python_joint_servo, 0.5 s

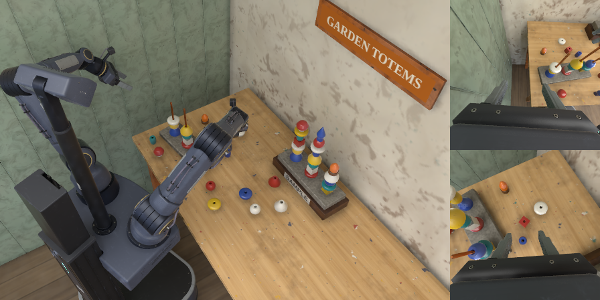R joints 1 36 8 90 -4 35 -45, 585 -113 150, 32 38 -87, 76 -65 0, 56. L joints -13 -5 -36 109 16 43 -64, 443 345 276, 59 -27 -76, -42 -91 0, 74. Torso joints 476. Base. Camera -354 -837 1428, 50 40 -76, 62 -78 0
right.servo_j([0.016, 0.635, 0.136, 1.565, -0.076, 0.610, -0.790])
right.gripper.move(0.056)
left.servo_j([-0.223, -0.086, -0.635, 1.897, 0.280, 0.752, -1.123])
left.gripper.move(0.074)
torso.move(0.476)
base.move(0.000, 0.000, 0.000)

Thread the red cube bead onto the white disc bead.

right.servo_j([0.188, 0.859, 0.341, 1.328, -0.067, 0.804, -1.222])
left.servo_j([-0.223, -0.086, -0.634, 1.897, 0.278, 0.752, -1.122])
